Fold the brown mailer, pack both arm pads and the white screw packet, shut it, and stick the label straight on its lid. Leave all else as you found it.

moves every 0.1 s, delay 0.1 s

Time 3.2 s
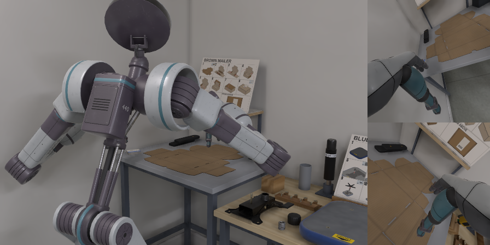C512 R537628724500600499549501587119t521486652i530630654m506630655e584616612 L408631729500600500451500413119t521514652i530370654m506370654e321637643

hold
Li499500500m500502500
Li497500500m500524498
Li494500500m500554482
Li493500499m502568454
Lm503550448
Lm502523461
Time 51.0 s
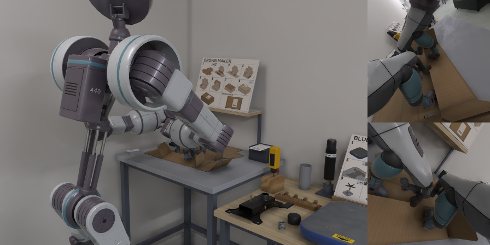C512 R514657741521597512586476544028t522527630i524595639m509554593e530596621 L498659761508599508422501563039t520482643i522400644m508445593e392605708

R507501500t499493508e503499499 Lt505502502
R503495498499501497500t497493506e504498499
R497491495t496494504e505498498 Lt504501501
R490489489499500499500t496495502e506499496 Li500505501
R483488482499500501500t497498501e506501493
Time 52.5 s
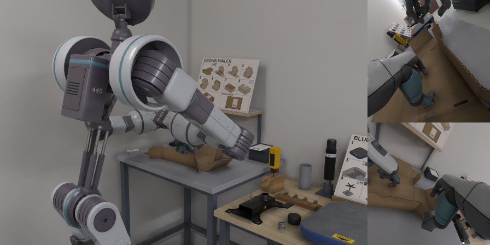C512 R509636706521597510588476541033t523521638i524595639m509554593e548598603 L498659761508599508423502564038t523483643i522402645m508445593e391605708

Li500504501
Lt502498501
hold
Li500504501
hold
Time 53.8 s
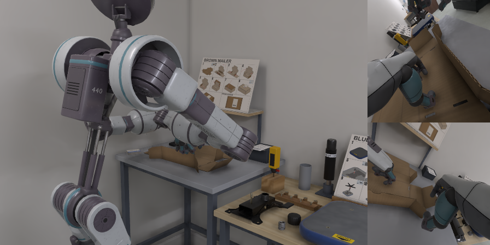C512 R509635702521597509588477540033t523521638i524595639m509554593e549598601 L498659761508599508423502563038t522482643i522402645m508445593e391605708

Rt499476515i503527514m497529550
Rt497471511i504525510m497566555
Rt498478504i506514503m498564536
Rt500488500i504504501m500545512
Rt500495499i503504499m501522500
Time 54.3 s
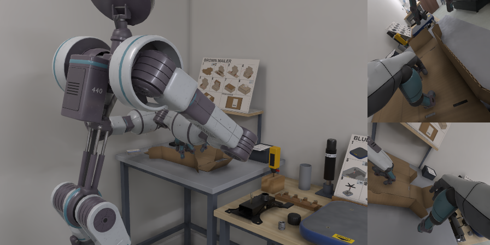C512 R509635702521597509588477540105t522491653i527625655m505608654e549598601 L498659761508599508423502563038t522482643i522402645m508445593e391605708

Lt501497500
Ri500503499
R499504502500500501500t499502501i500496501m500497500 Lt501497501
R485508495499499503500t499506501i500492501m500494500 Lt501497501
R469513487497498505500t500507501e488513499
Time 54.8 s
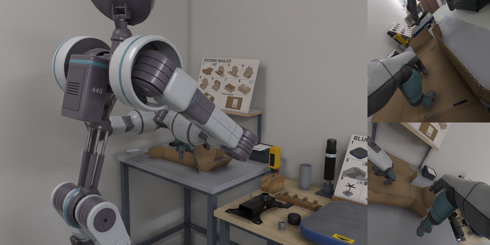C512 R509636702521597509589477540119t522487652i530629654m506629654e549599601 L498659761509599507423502563038t522482642i522401645m508445593e391605708

R459515482496498506500t500506501i500495500m500494500e485514501
R461517484496498506500t500504501e494499508 Li500505502
R477528492e500496506
R495540500498500502500t500501500e499503498 Lt502496501
R502549503e495513491
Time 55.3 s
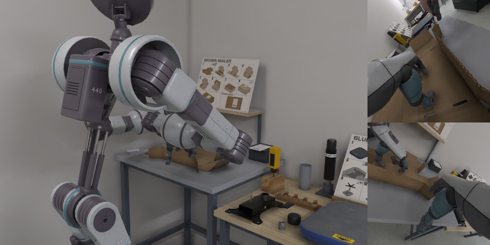C512 R491643693513599506589486544105t521495654i530620655m506621654e545601602 L498659761509599507423502563038t522482642i522401645m508445593e391605708

R506545504500499501500t500500499e497511489
R515529503500496501500t500501500i500498500m500498500e510502486
R526511501500492501500t500501500i500501500m499500500e524491482
R533500500500485500500i500501500e535481477 Li500505501
R534500500499480500500m500501500e539476472
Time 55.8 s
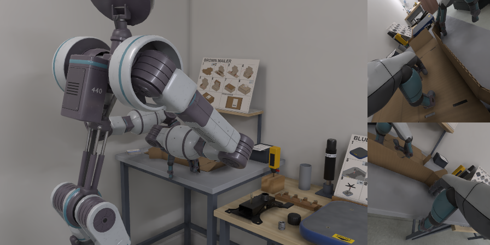C512 R496660693512599506586487549103t522496654i530619655m506620654e548603597 L498659761509599507423502563038t522482642i522401645m508445593e391606708

R533501503499478501500e538473473
R533500509499479501500e535472476
R531500518499483500500t495512502e525476485
R530499525500488500500t489514504i500498500m500498500e516481494
R526500525501493499500t487520506m500499500e510486500
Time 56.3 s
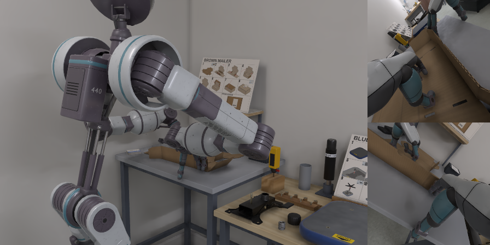C512 R508659694509599507564489576119t535476648i530620655m506620654e564592586 L498659761509599507422502563038t522481642i522401645m508445593e391606708

R515507517t494516504i500496501m500497500
R507506512t498515503i500496501m500497500
R506505513501499499500t499516503 Li500505501
R505505513t500514503i500498500m500498500
R505505513501499499500t501513502i500498500m500498500
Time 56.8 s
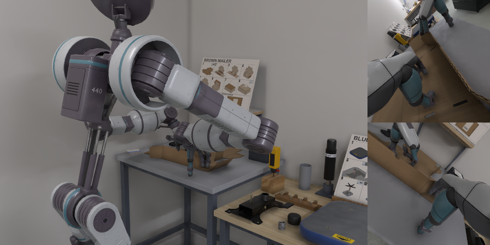C512 R515657701507599508560490580103t520492653i530613656m506617654e567587587 L498659761509599508422502563038t522482643i522402645m508445593e391605708

R504505513500499500500t501513502i500498500m500498500
R503504514t501512501m500497500 Li500505500
R503503515500500500500t501511501i501499500m500497500
R503502517499499500500t501510500i501500499m500497500
R502501518498499500500t501510500i502500499m500497500 Lt502495501
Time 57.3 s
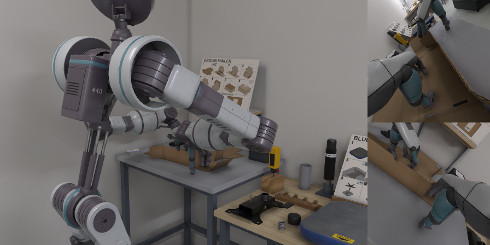C512 R516656705506600508559490580085t521504655i528605657m506613654e566587589 L498659761508599508422501563038t522482643i522402644m508445593e391605708

R499501518497499500500t501509500i502501499m500496500 Li500504501
R499500517496499500500t501510499i502499499m500493500
R500499514496498501500t501511499i501495499m500492500e498491513
R499499513t500512498i501492499m500490500
R499499512498499501500t500513497i501489498m500487499 Lt502495501
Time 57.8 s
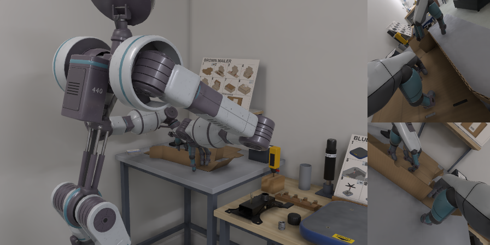C512 R516656710505600505559493581063t522519654i529599655m506606654e564585594 L498659762508599508422501563038t522482642i522402644m508445593e391605708

R499501511497499501500t500516497i500486498m500486499
R499501511t499496500i500501500m499500500 Li500504502
R498501511498499501500m500502501
R498501510t499491502i501506502m500499501 Lt502494501
R499500510498500501500i501501501
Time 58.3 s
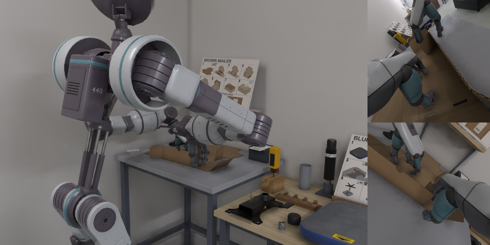C512 R515654715503600502557496582046t521527653i529591654m506596654e563584598 L498659762508599508422502563038t522482642i522402644m508445593e391605708

R499501509498500501500t500501500m500499500
R498501509t500503500i500496500m500499500
R497502509499499500500t500505500i500495500m500496500
R495502509i500495500 Li500503501
R494502509500499500500t500504500i500495500m500495500e497497507
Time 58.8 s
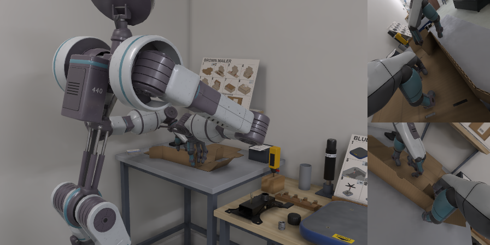C512 R513653718502600500557498582044t521526653i530589655m506592655e561583601 L498659762509599508422502563038t522482642i522402645m508445593e391605708

R493502509500499500500t500504500i500498500m500495500
R493502509t500503499i500496499m500499499
R492504507499499500500t501511497i500491497m500497498 Lt502494500
R493504506500498500500t501515496i500488497m500497498
R493504505t502521494i500485496m500494498
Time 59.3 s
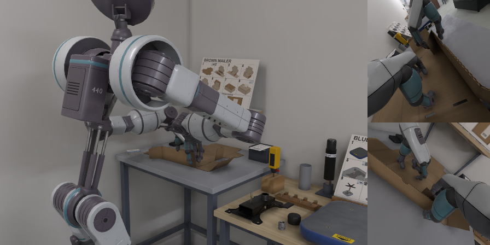C512 R509653721503600500556498583031t522533652i530583654m506586654e558583605 L498659762509599508422502563038t522482642i522402645m508445593e391605708

R493503504t502520494i500487496m500494499
R495503503t502512497i500491498m500494500
R498499504i500493498m500496500 Li500503502
R499487504499499501500t502507499i500493499m500497500
R499473504t501505499i500493499m500498500e507485504
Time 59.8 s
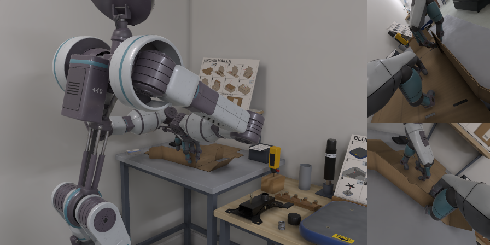C512 R507653721503600501555498583008t522547650i530574652m506578652e557584606 L498659762509599507422502563036t522480642i522402644m508445593e391605708

R500464504t500501500i500495499m500499501e509480505 Lt503495501
R502464504500498501500t499500500i500497499e510481502
R514476510501487502500t499498501i500498500m500501501e517482491
R528492517502475504500t499494501i500506501m500503501e523481481 Lt503496502
R537505521502469505500t499489502i500511502m500505501e524481478 Li500502502
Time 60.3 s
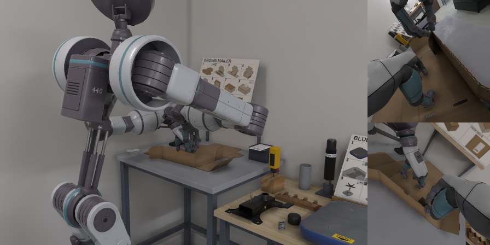C512 R507637723502600502548497588007t522546651i530571652m506576653e562575606 L498659762510599507422503563036t522480641i522402644m508445593e391606708

R538505522503468506500e521479482
R533503520503471506500i500505501
R529501519503475505500 Li500500502
R524502516503480504500 Lt502496501
R516502511502488503500
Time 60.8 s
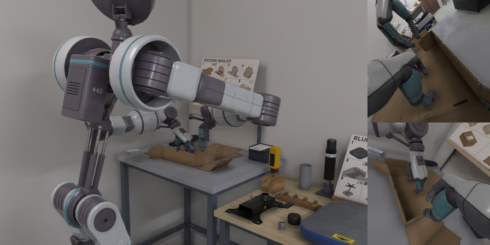C512 R523637732492600505498495600025t521535653i530581655m506581654e571564600 L498659762509599507422503563036t522480642i522403645m508445593e391605708

R507503506501496502500 Li500500503
hold
hold
R510503507500492502500
R519504512501484503500 Li500499502
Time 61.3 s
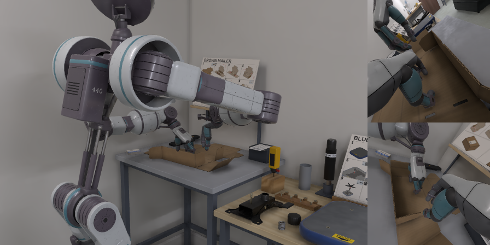C512 R527637734489599506487492599026t521535653i530581655m506581654e572563600 L498659762510599507422503563036t522480642i522403645m508445593e391605708

R525502516502481503500 Lt502497501
R524503517502480503500
R524502518502479504500 Lt501497501
R524503517502478504500
R521504515502481503500 Li499498502
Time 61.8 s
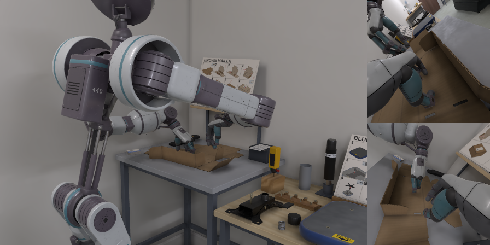C512 R537636740482598505456487589026t521535653i530581655m506581654e566568606 L498659762510599507422503563036t522480642i522403645m508445593e391605708

R516503513501486502500
R514504511500488501500
R514503510500489501500
R514504511501489501500 L499526498t501498501
R512503510501490501500
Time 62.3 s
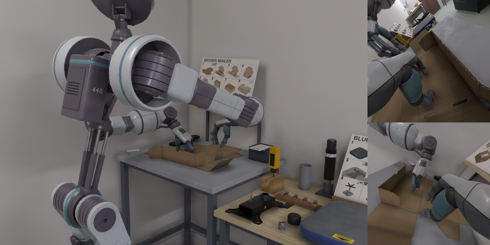C512 R545636745476597503435482573026t521535653i530581655m506581654e552569622 L498659762510599507422503563036t522480641i522402645m508445593e391605708

R506503507500494500500
R503503504 Li500498502
hold
Li500498502
Lt501499501
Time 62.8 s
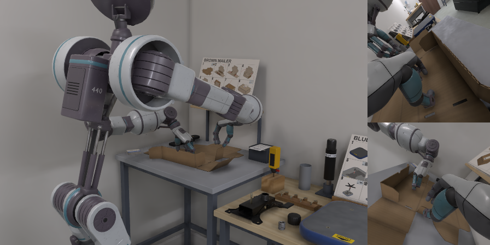C512 R548635747475597503428480567026t521535653i530581655m506581654e542565632 L498659762510599506422504563036t522480641i522402644m508445593e391606708

hold
R501505504502500497500
R500506504506500493500
R499510502509501492500
R497516503508501494500 Li500498503
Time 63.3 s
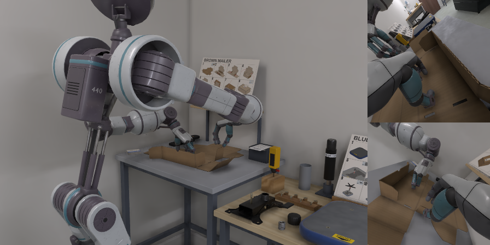C512 R547636747480598506427481566026t521535653i530581655m506581654e547567628 L498659762510599506422504563036t522480641i522401644m508445593e391606708

R497524505506501496500
R496530507
R497529506501500499500
R499519505 Li499497503
hold
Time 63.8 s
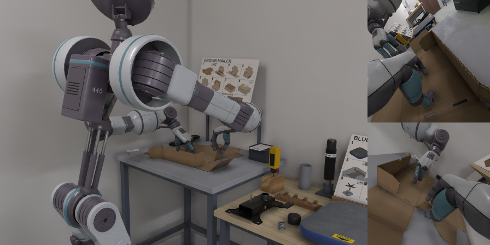C512 R546646749487598515427481565026t521535653i530581655m506581654e548575623 L498659762510599506422504563036t522480641i522402644m508445593e391606708

hold
Rt500501500i500497500m500498500 Li499496503
R501504503500500500500t500504500i500495500m500496500
Ri500495500
Ri500495500m500496500
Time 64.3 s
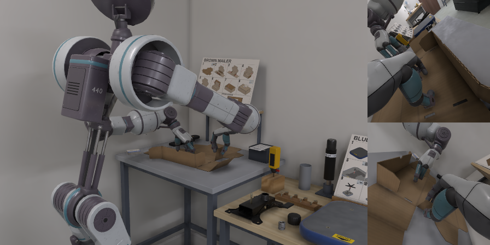C512 R546648749488598515426481565023t521536653i530579655m506579654e547575623 L498659762510599506422504563036t522480641i522402645m508445593e391606708

Rt500503501i500495500m500496501 Lt501499502
Ri500495500m500496501
Rt500503500i500494500m500495500
Rt500505500i500494500m500494500
Rt500506500i500494500m500494500 Lt501500502
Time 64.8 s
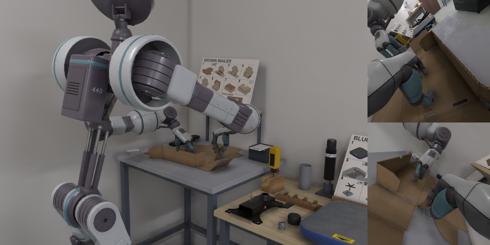C512 R546648749488598516426481565011t522541654i530571655m506573655e547575623 L498659762510599506422504563036t522480641i522402645m508445593e391606708

Ri500495500m500494500
Rt500505500m500495500 Li500495503
Rt500506498i500495498m500498499
Rt501516494i500489495m500496497
Rt503524490i499484492m500493495 Lt501500501
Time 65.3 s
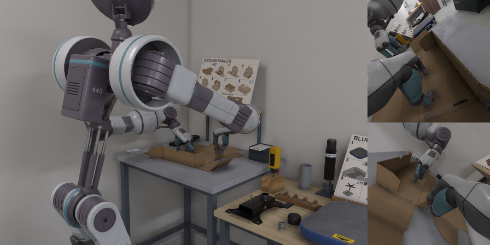C512 R546648749488598516426481565000t522545654i530566655m506566655e547575623 L498659762510599506422504563036t522480641i522402645m508445593e391606708

Rt503525490i499483493
R501503502i499482492m501492496
Ri500482493
hold
Lt500501502i499494503
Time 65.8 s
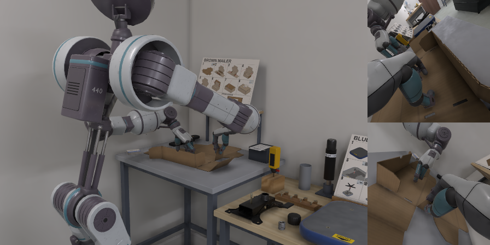C512 R545648749488598516426481565000t522548653i530565655m506566654e547575623 L498659762510599506422504563036t522480641i522402645m508445593e391606708

hold
L499520498
L499504498
R500504499 L499491495
R496503487500502500500e520504477 L497490487t501502501i500495501
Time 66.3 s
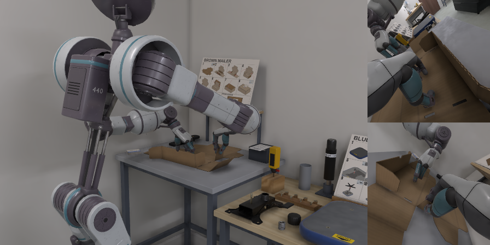C512 R546648749488598515427481565000t522547653i531564655m507565654e548575623 L498658761509599506422503563038t522481643i522399647m508445593e391606708

R492503475500503500500e529508463 L494493481501501501500i501502498
R489504467500503500500e529510458 L491500476500501502500t500501500i501505497
R487504467500502500500e525510460 L491502475
R487504469500502501500t502525490i497482492m500494497e522507462 L492502477499501501500
R488506473500502501500 L492508479499501501500
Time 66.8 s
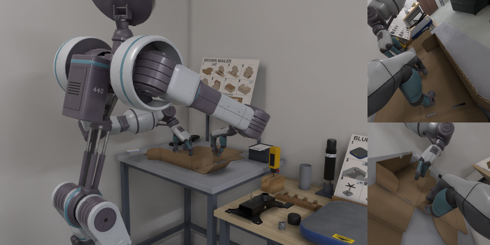C512 R541647737490598516430481569000t522547653i531565655m507565654e561578606 L494655751507600507423501564038t522482643i522401645m508445593e383606706

R494504484 L495515488
L498523496
L500527500
L499527500
L499528499t500501501
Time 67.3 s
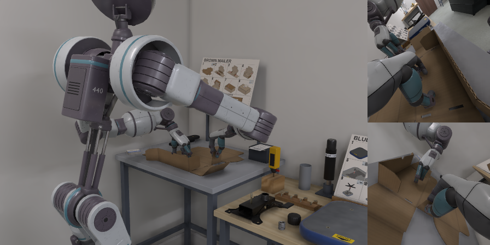C512 R539647731490598517431481570000t520547653i526565655m506565654e566579597 L493659747507600507423501564038t522481642i523401644m508445593e380608703

R500505502499500501500
Lt501502502i500502502
Li500502503
R500505502
R500504502
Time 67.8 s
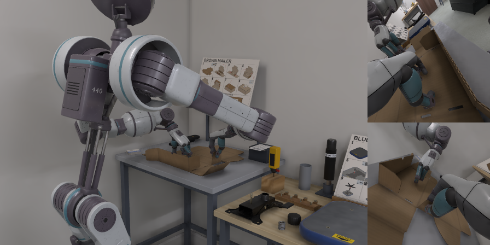C512 R539648731489598517431480570000t520548653i526565655m506565654e565580598 L493659747507599508423500564038t522482642i522401643m508445593e380609703

R498501499498500499500 L499528500t501501502i500501503
R495499497497499498500 L499529500t501501503
R491498495496497498500 Li499501504
R488499494495496498500
R487501494495496498500 L499530501499501502500
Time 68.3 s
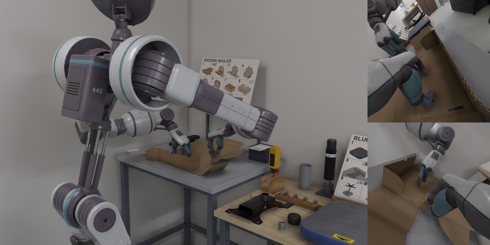C512 R536647728491599513429485569000t519548653i526565655m506565653e567578597 L493659746507599507423501564039t522483643i522403644m508445593e380609703

R486503493495497497500t507524490i503481491m500494498 Li499499503
R486505492495498496500 Lt501500503
R486507493496499496500e505491500 Lt501499503
R486510493498499495500t507526490i495485493m500496498e505491498 Li499498503
R487511494499500494500
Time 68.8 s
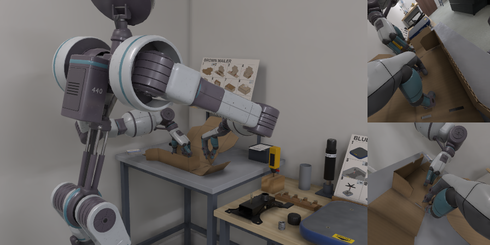C512 R530647723499600508426493567000t519546653i536562654m506564653e568575597 L493659746507600507423501564039t522483643i522403645m508445593e380609703

R487514494500500494500t509527490m500496499 Li499497503
R488516495501501494500 L498531501t501498502
R489518495502502493500t511526490i498482492 Lt502498502
R494514498502501495500 Lt502498501i499497503
R505502504498497503500 Li499497503
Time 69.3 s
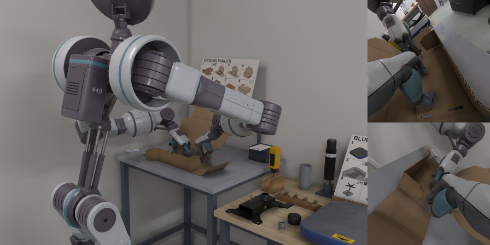C512 R525652720512599512428500569000t519548652i529565655m506566654e571572595 L493659747507600507423501564038t522482643i522402645m508445593e380608703

R515491510495494511500 L499526500499501501500
R522487514496493516500 L499511496499501501500i499497503
R522490514498495515500e492509507 L500498488498502499500
R515495510500498509500e495504505 L501492472495504495500t503499501
R505498504 L502488460494505491500i500499500
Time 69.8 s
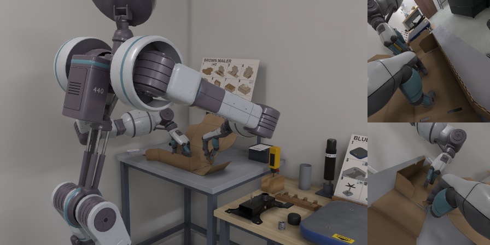C512 R532648724492599508423488563000t521547653i528565654m506566655e569575597 L493658743509599504425504565038t523481644i522400648m508445593e378609703

L501488453494505489500t500501500i501502498
Rt507525490m501493496 L500493452494505490500t499501499i501502497
L501501454494504492500t498501499
L501506461495503495500
L500507476
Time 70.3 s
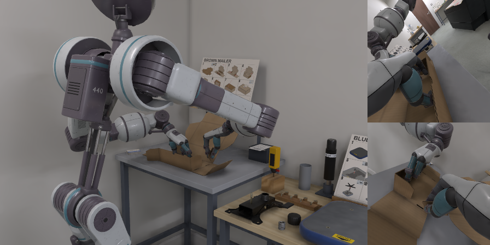C512 R532646724491599509423487563000t521547653i528565654m506566655e568575597 L495652719525597494432522570038t523482644i523401645m508445593e369615694

L500504491
R499503499
Lt500501499
hold
hold
